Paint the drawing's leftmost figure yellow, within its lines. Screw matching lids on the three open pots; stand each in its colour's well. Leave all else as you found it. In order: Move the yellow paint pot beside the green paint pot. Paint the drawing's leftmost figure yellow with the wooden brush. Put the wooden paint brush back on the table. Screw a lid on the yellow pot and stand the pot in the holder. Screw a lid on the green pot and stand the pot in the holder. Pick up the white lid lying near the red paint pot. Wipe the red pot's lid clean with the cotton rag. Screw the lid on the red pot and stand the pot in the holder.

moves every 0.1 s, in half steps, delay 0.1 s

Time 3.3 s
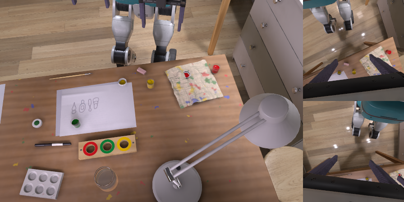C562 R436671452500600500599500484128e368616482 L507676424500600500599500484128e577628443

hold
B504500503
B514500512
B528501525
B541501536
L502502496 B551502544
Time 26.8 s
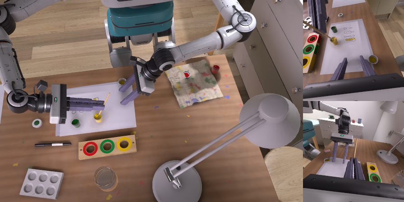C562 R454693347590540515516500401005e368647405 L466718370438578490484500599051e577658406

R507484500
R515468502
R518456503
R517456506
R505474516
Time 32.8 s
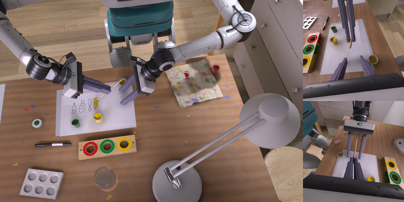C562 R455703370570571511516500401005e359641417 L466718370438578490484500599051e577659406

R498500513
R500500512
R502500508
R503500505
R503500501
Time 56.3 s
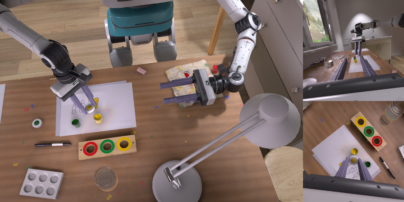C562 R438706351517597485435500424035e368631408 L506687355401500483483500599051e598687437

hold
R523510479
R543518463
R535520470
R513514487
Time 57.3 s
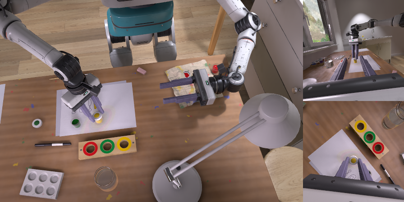C562 R445711345510599492435500424035e380629396 L506687355401500483483500599051e598687437

R500508500517500520500
R500506500510500513500
hold
hold
hold
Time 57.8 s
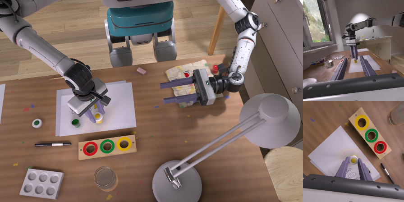C562 R445712345500600500435500424035e388628391 L506687355401500483483500599051e598687437

hold
hold
hold
hold
hold
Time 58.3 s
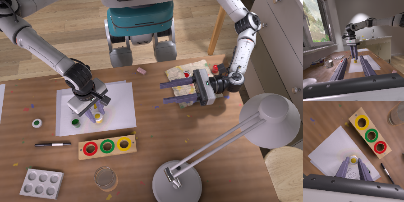C562 R445712345500600500435500424035e388628391 L506687355401500483483500599051e598687437

R498508501
R498514501500506500500e502498499
R498514501500542500500e503492501
R498514501502582499500
R497514502503600501500
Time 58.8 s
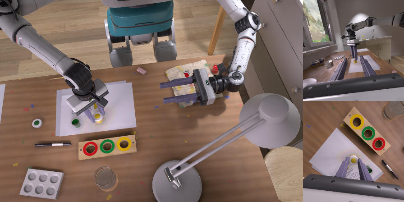C562 R445712345500600500415500448035e388626391 L506687355401500483483500599051e598687437

R497514502503604501500
R498516501500604500500
R499516503500604500500e506492499
R499514503502604499500e506492499
R498514501502604499500e506492499
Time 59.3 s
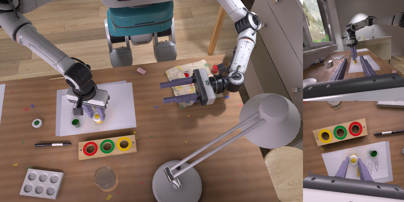C562 R445712345500600499409500541035e389624391 L506687355401500483483500599051e598687437

R499514503502604499500e506492499
R499514503502604499500e504496500
R499514503502604499500e497510499
R498514501501604497500
R498514501501604497500
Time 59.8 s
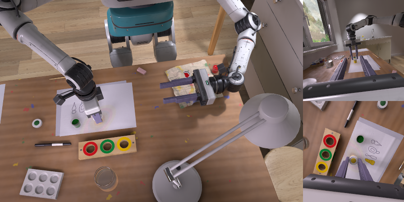C562 R445712345499600499482500598035e390623391 L506687355401500483483500599051e598687437

R498514501501596497500
R498514501502562499500
hold
hold
hold
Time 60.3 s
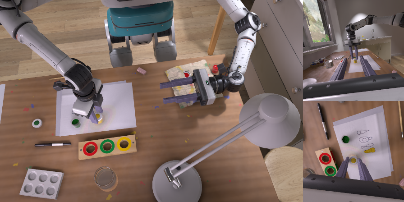C562 R445712345499600500528500596035e391622391 L506687355401500483483500599051e598687437

hold
hold
hold
hold
hold
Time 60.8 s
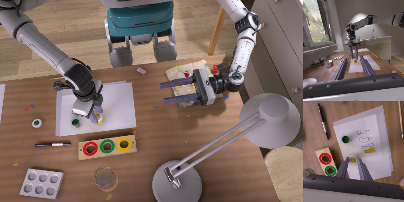C562 R445712345499600500528500596035e391622391 L506687355401500483483500599051e598687437

hold
hold
hold
hold
hold
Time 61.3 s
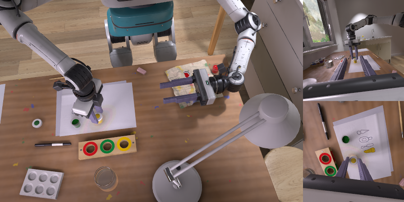C562 R445712345499600500528500596035e391622391 L506687355401500483483500599051e598687437

hold
hold
hold
hold
R501484502
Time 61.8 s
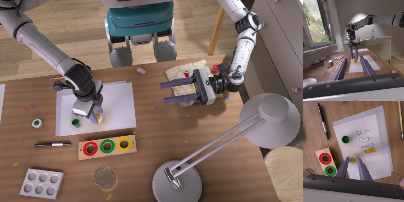C562 R445712345499600500528500596035e391622391 L506687355401500483483500599051e598687437

R509452504
R539430507499494498500 L500500500
R567426511500486500500
R584434513500482500500
R592440513500482500500
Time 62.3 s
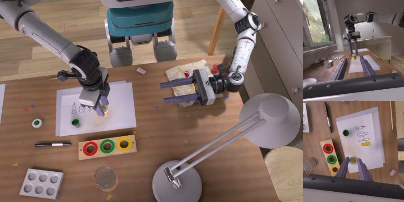C562 R457696347500600500520500598035e398615391 L506687355401500483483500599051e598687437

R592442513500484500500
R589442512500484500500
R574452511499482498500e558476496
R557464510499476498500
R533480504499446498500
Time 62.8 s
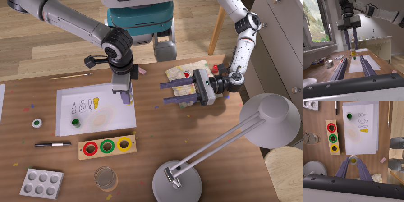C562 R479682351500600500502500600035e414608389 L506687355401500483483500599051e598687437

R510494501500412500500
R499502498502396499500
R499502498500392500500
R500502500500392500500
R498500501500392500500
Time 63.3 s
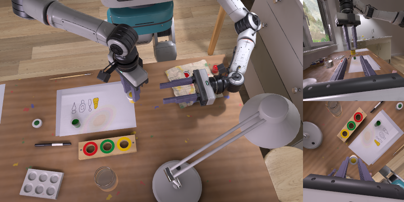C562 R480681351500600500420500560035e414614386 L506687355401500483483500599051e598687437

R498500501500392500500
R500500500500392500500e498510497
R500500500500392500500
R500500500500392500500
R500502500500392500500
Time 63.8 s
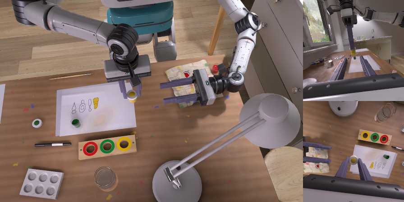C562 R480681351500600500407500463035e413618384 L506687355401500483483500599051e598687437

R499502498500392500500 L497500499
R500500500500392500500 L476500495
R500500500500394500500 L451500492
R500500500500392500500 L430500488e471504471
R500500500500392500500 L422500486e465504465
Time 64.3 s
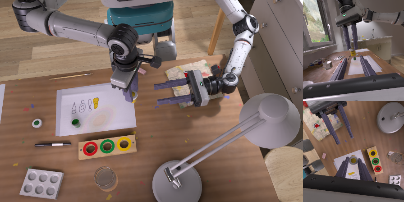C562 R480681351500600500483500401035e413622383 L496687353401500483483500599051e594688433

R500500500500392500500 L423500488e462506467
R500502500500392500500 L430500488500500500500e464506470
R500500500500392500500 L442500488e469504475
R500500500500400500500 L454500493e474502480
R502500499500438500500 L475500497
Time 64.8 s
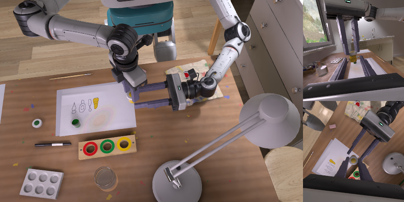C562 R480681351500600500574500433035e413625382 L478687350401500484484500599051e585689425

R500500500500478500500 L492500498
hold
hold
hold
hold
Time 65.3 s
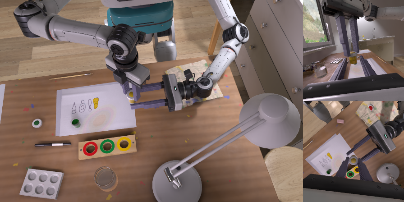C562 R480681351500600500580500440035e413626382 L477687350401500483483500599051e584689425

hold
hold
hold
hold
L500500500500500500466
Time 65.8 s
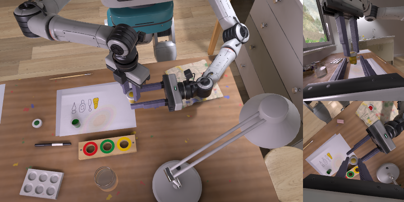C562 R480681351500600500580500440035e413626382 L477687350401500483483500599051e584689425

hold
hold
hold
hold
hold
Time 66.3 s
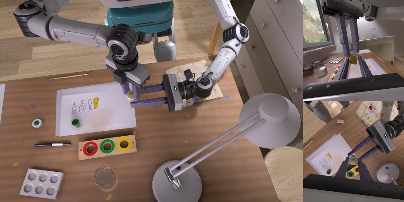C562 R480681351500600500580500440035e413626382 L477687350401500483483500599029e584689425

hold
hold
hold
hold
R500500500500544500500
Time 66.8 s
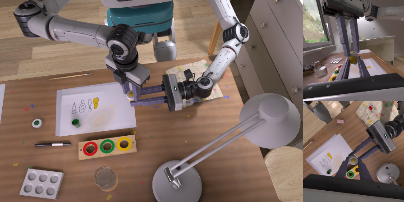C562 R480681351500600500580500440035e413626382 L477687350401500483483500599029e584689425

R500500500500590500500e502484503
R502500499500606500500
R500500500500608500500
R500500500500608500500
R500500500500608500500
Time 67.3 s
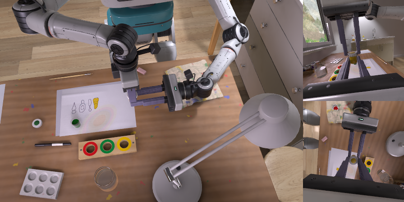C562 R480681351500600500498500400035e412622383 L477687350401500483483499599029e584689425

R500500500500608500500
R500500500502608499500e503482505
R500500500502608499500
R500500500503608501500
R500500500502610499500
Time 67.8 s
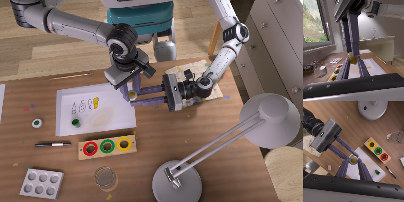C562 R480681351500600499414500449035e413618384 L477687350401501483483499599029e584689425

R500500500502610499500
R500500500502608499500
R502500499502608499500
R502500499499608498500e502480508
R500500500499608498500
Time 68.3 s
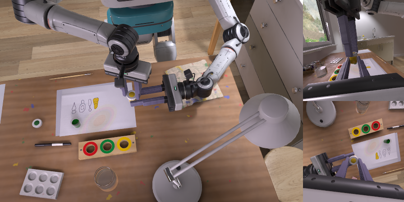C562 R480681351500600500412500548035e414614386 L477687350401501483483500599028e584689425

R500500500500608500500
R502500499502608499500
R502500499499608498500
R500498500499602498500e506478510
R498500497500568500500
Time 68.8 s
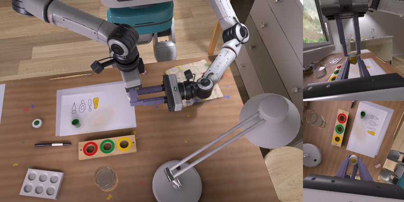C562 R481681351500600501491499600035e415610388 L477687351401500486486500599029e584689424

R495500496498528501500
R495500496
hold
hold
hold
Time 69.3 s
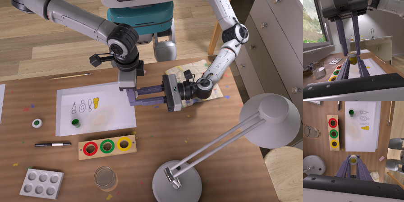C562 R481681351500600501500499600035e415609388 L477687350401500486486500599028e583689424

hold
hold
hold
hold
L503502498500494500523
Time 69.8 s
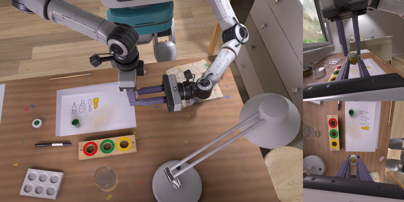C562 R481681351500600501500499600035e415609388 L477687350401500486486500599028e583689424

hold
hold
hold
hold
hold
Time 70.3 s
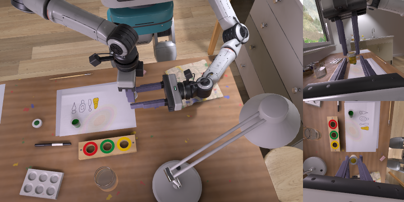C562 R480681351500600500503500600035e415609388 L477687350401500484484500599051e584689425

hold
hold
hold
hold
hold
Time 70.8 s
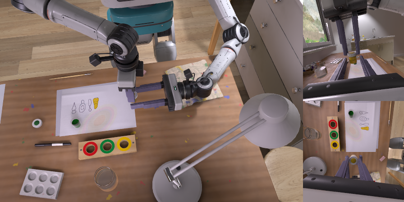C562 R480681351500600500503500600035e415609388 L477687350401500483483500599051e584689425

hold
L523500503
R501502497500498500500 L546500507
R500512484500484500500 L564500510
R498524469500470500500 L575498513
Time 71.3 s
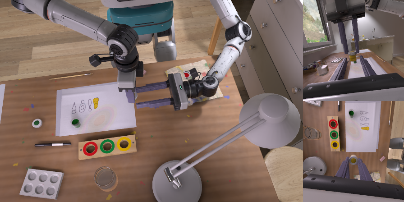C562 R480682349500600500498500600035e416610388 L486687352401500483483500599051e589689428

R496532454500464500500 L583500514
R496536446500464500500 L580500513
R494540443500464500500 L564498510
R495542440498464501500 L546498507
R496540442497464499500 L524500502
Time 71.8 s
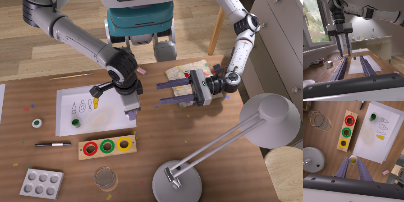C562 R479693335500600501464499593035e422620383 L505687355401500483483500599051e598687436

R496538446497464499500
R496532454497464499500 L500500500
R497524464498466501500
R498512480500478500500
hold
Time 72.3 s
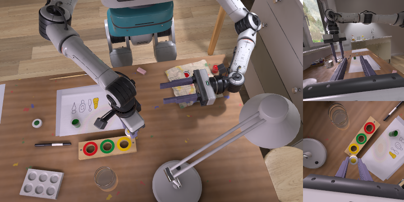C562 R478700324500600501438499579035e428628380 L506687355401500483483500599051e598687437

hold
hold
R500500500
hold
hold
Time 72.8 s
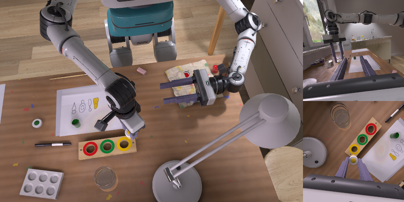C562 R478700324500600500438500578035e428628380 L506687355401500483483500599051e598687437

hold
hold
hold
hold
hold
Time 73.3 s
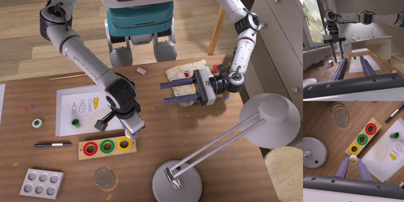C562 R478700324500600501438500578035e428628380 L506687355401500483483500599051e598687437

R487504489
R473508479
R467518476
R471524478
R482524485498500501500
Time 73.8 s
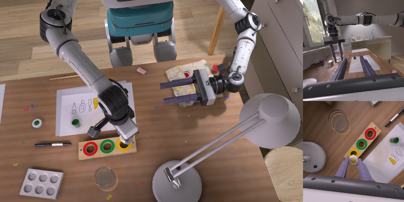C562 R472704320500600501438500578035e427631379 L506687355401500483483500599051e598687437

R494522494
R500516500
R501512502
R500510500
R500508500
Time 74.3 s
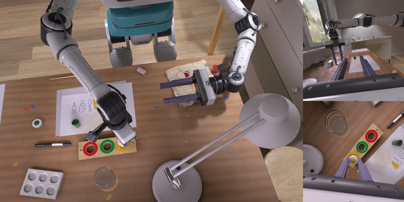C562 R471708319500600500438500578035e427633379 L506687355401500483483500599051e598687437

R500504500
hold
R500500500
hold
hold
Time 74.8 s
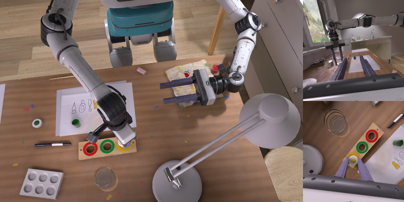C562 R471709319500600500438500578035e427634379 L506687355401500483483500599051e598687437

hold
hold
hold
hold
R500506500
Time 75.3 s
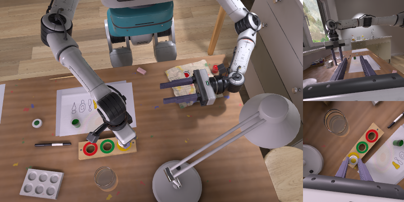C562 R471709319500600500438500578035e427634379 L506687355401500483483500599051e598687437

R500512500
R500512500
R500508500
hold
R500502500
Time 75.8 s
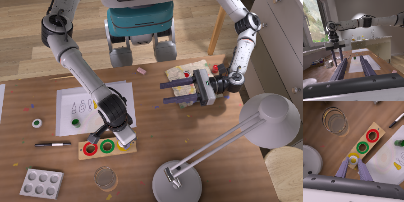C562 R471711319500600500438500578035e427635379 L506687355401500483483500599051e598687437

hold
hold
hold
hold
hold
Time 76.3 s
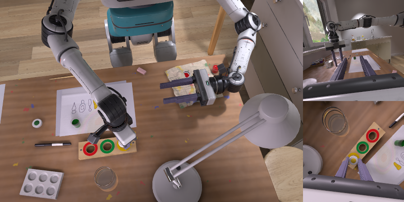C562 R471711319500600500438500578035e427635379 L506687355401500483483500599051e598687437

R500502500500500500516
hold
hold
hold
hold
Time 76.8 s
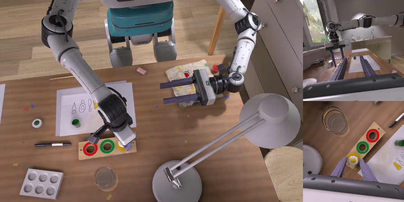C562 R471711319500600500438500578051e427635379 L506687355401500483483500599051e598687437

hold
hold
hold
R492472502
R480450505500498500500
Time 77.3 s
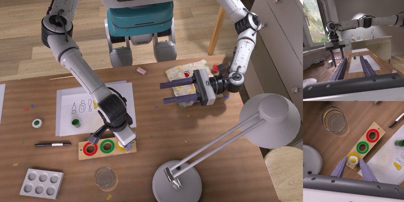C562 R471709319500600500438500578051e426634379 L506687355401500483483500599051e598687437

R450460514500484500500
R422486521500470500500
R407498523502466499500
R408498525502466499500
R410500526501464502500e420492527
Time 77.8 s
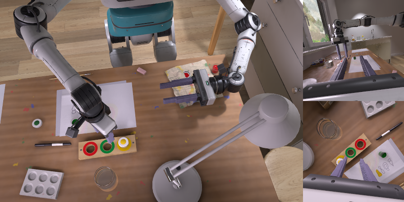C562 R451704324500600500421500561051e404629383 L506687355401500483483500599051e598687437

R410500526501464502500e425492531
R408500525502466499500e427496534
R408500525502466499500e429502538
R409500524501464502500
R409500524501464502500
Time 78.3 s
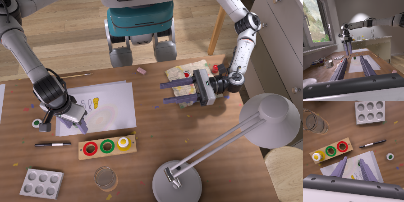C562 R425704331500600500405500530051e384628393 L506687355401500483483500599051e598687437

R408500525500466500500
R408502525500466500500
R409506524501464502500
R412512524501464502500
R414518523500464500500
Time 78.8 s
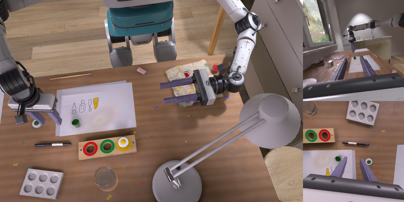C562 R400705338500600500400500497051e369632406 L506687355401500483483500599051e598687437

R417522521500464500500
R431524518501466502500
R450524514501468502500
R472516507501480502500
hold
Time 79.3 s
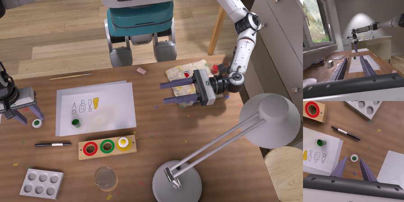C562 R384711342500600500405500469051e362637413 L506687355401500483483500599051e598687437

R500500500500498500500 L500500500
hold
hold
R500520500
R498540501
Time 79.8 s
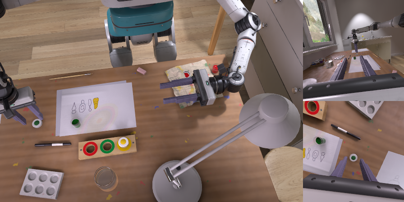C562 R384712342500600500405500468051e362637413 L506687355401500483483500599051e598687437

R498540501e502502496
R500526500
R502516499
R500512500
R500506500
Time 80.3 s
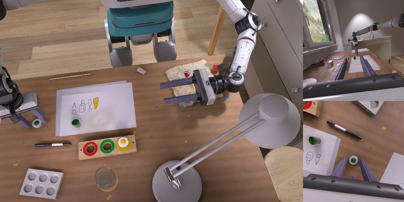C562 R384720342500600500405500468051e363638413 L506687355401500483483500599051e598687437

hold
hold
R500500500500500500474
hold
hold
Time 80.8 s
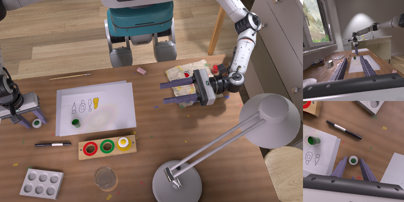C562 R384720342500600500405500468051e363638413 L506687355401500483483500599051e598687437

hold
hold
hold
hold
hold
